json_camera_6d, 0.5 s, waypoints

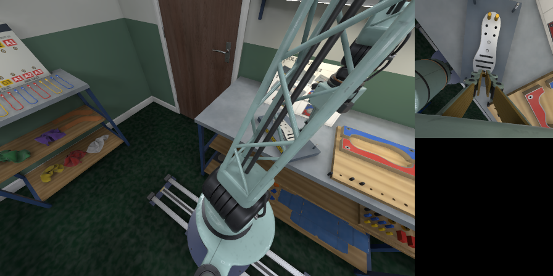R 453 -19 641, 2 65 76, 96 -23 17, 10. Base. Camera 595, 0 -63 -77
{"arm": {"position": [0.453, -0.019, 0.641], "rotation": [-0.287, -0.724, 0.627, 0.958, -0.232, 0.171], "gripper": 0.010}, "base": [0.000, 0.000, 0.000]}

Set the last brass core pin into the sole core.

{"arm": {"position": [0.409, -0.113, 0.708], "rotation": [-0.155, -0.763, 0.627, 0.988, -0.122, 0.096], "gripper": 0.000}, "base": [0.000, 0.000, 0.000]}
